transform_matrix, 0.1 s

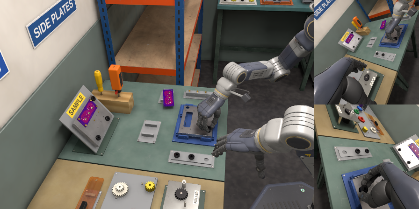R 482 -129 45, 0 0 -100, 91 41 0, 15, tips 15 31 124, 24 59 125, 7 62 125, -10 42 59, -22 41 54. L 480 221 252, 0 0 -100, -62 78 0, 96, tips 15 12 123, 21 -106 124, 4 -106 125, -13 -107 122, -28 -104 102. Base. Camera 702 708 864, -2 -78 -63, -100 7 -6
right matrix: -0.408 0.913 0.001 0.482 0.913 0.408 0.003 -0.129 0.002 0.002 -1.000 0.045; gripper: 0.015; thumb: 0.015 0.031 0.124; index: 0.024 0.059 0.125; middle: 0.007 0.062 0.125; ring: -0.010 0.042 0.059; little: -0.022 0.041 0.054
left matrix: -0.783 -0.622 0.001 0.480 -0.622 0.783 -0.002 0.221 0.001 -0.002 -1.000 0.252; gripper: 0.096; thumb: 0.015 0.012 0.123; index: 0.021 -0.106 0.124; middle: 0.004 -0.106 0.125; ring: -0.013 -0.107 0.122; little: -0.028 -0.104 0.102
base: 0.000 0.000 0.000

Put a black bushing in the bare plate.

right matrix: -0.408 0.913 0.002 0.481 0.913 0.408 0.003 -0.128 0.002 0.003 -1.000 0.038; gripper: 0.001; thumb: 0.015 0.036 0.123; index: 0.023 0.057 0.125; middle: 0.006 0.060 0.124
